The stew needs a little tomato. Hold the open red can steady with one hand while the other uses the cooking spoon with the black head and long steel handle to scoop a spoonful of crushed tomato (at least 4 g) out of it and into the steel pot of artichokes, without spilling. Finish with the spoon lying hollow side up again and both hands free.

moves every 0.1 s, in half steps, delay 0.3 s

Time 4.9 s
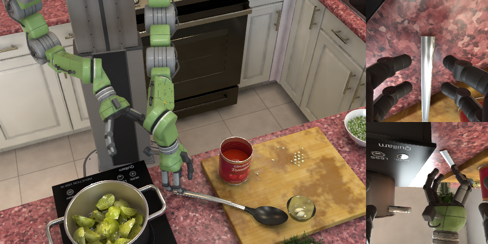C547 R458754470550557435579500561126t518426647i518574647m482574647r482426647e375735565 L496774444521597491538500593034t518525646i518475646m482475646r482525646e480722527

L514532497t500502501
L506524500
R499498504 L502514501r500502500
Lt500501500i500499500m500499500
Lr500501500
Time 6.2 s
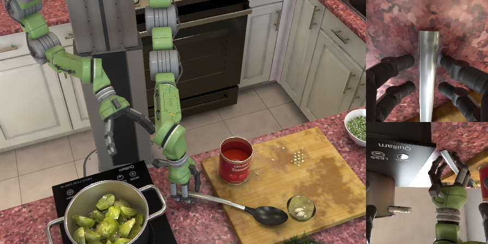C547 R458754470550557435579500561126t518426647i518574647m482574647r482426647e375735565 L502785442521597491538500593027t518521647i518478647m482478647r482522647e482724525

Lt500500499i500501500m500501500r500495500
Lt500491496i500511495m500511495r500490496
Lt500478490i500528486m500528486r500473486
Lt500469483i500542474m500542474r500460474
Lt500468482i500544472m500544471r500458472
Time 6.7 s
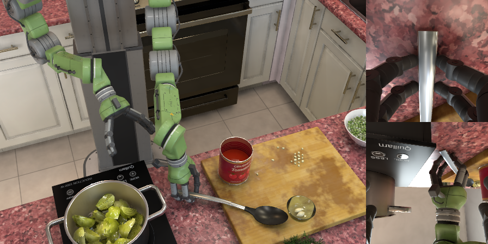C547 R458754470550557435579500561126t518426647i518574647m482574647r482426647e375735565 L502785442521597491538500593019t518517647i518482647m482483648r482516647e482724525

hold
Lt500469482i500543472
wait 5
L499488502
L497474501499498502500
L493450497499494504500
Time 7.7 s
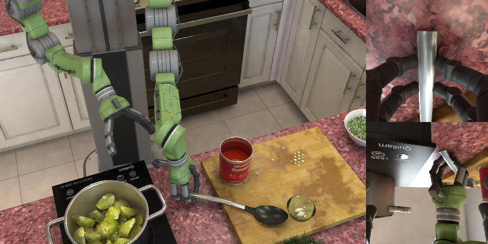C547 R458754470550557435579500561126t518426647i518574647m482574647r482426647e375735565 L502786442521597491538500593014t518514646i518484646m482485646r482514646e482724525

L487426490499492508500
L480408486499488514500
R503500503 L477400482500482517500
R516502504500498500500 L477396482501480520500
R530506506498496499500 L476394484502480522500
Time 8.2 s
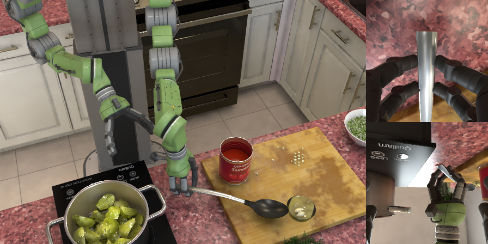C547 R459754470550557435579500561126t518426647i518574647m482574647r482426647e375735565 L499773440516598491533503594014t519514646i518484646m482485646r482514646e483720523

R557512508496492499500 L477394488502480522500
R582518511497490497500 L474394494502478522500
R595520516497490497500 L474394500501478524500
R601522517497488497500 L474394505500478526500
R603524517497486497500 L476396512502478527500e514430497
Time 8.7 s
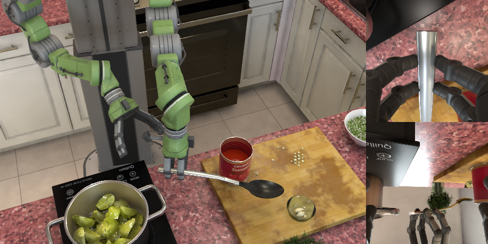C547 R468756471553556436577500564126t518426647i518574647m482574647r482426647e377736562 L492746436498600493514507599014t519514646i518484646m482485646r482514646e485702516

R602522515497486497500 L475398520503478529500e514442501
R603518513497488497500 L474406526505478530500e515454510
R602516509497488497500 L476418533505480530500e515466517
R596512502497488497500e566490468 L477432536503484529500e514480523
R587508498497488497500e537486483 L479448537502486527500e512490524
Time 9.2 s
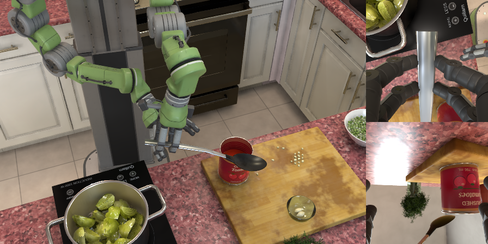C547 R496763474561553441569500572126t518426647i518574647m482574647r482426647e391738552 L484718438475596492492506599014t519514646i518484646m482485646r482514646e488684516

R563502499499490497500 L484466528503490520500e510494519
R538502498e522492487 L488484519502496512500e505500509
R516498498 L492492510502498505500
L494496504
hold
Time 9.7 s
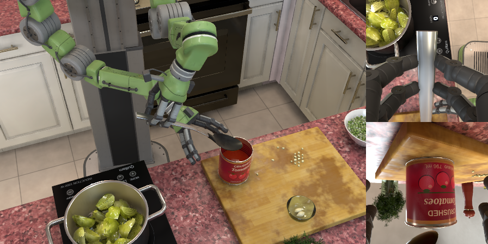C547 R519765474568550446563500578126t518426647i518574647m482574647r482426647e407736545 L479704446455588489478501598014t519514646i518484646m482485646r482514646e491679522

hold
hold
hold
L497498503
R497498503
hold
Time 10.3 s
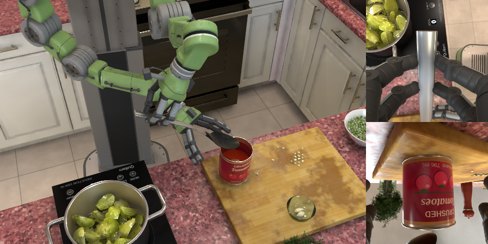C547 R520765474568550446562500578126t518426647i518574647m482574647r482426647e409735544 L479704447453588489478500597014t519514646i518484646m482485646r482514646e491679523

hold
hold
R516500487t500505500i500495500m500495500r500505500
R536502469
R551504458 L499500504
R557506454t500503500i500496500m500496500r500504500
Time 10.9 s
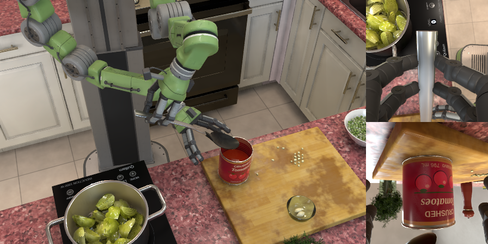C547 R521766474568550446562500578126t518426647i518574647m482574647r482426647e409735544 L479704447453588489478500597014t519514646i518484646m482485646r482514646e491679523

R551504460t500503500i500496500m500496500r500504500
R537502472t500503500i500496500m500496500r500504500
R519498486t500503500i500496500m500496500r500504500
Rt500503500i500496500m500496500r500504500
Rt500503500i500496500m500496500r500504500
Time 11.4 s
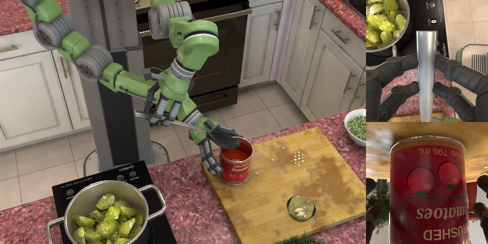C547 R535767462568550446562500578116t518434647i518565647m482565647r482435647e424729535 L479704447453588489478500597014t519514646i518484646m482485646r482514646e491679523

Rt500503500i500496500m500496500r500504500
Rt500503500i500496500m500496500r500504500 L497498501
Rt500503500i500496500m500496500r500504500
Rt500503500i500496500m500496500r500504500
Rt500503500i500496500m500496500r500504500
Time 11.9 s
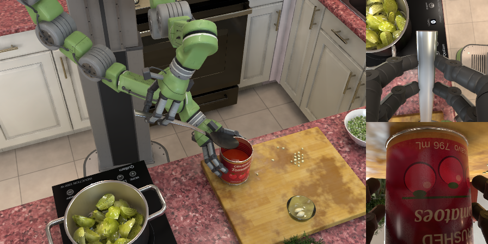C547 R536767461568550446562500578105t518438647i518560647m482560647r482440647e427727533 L478704447453588489478500597014t519514646i518484646m482485646r482514646e491679523

Rt500503500i500496500m500501500r500504500
Rt500504500i500496500r500504500
Rt500504500i500501500r500499500
Rt500504500
Rt500503500
Rt500499500i500499500m500499500r500501500
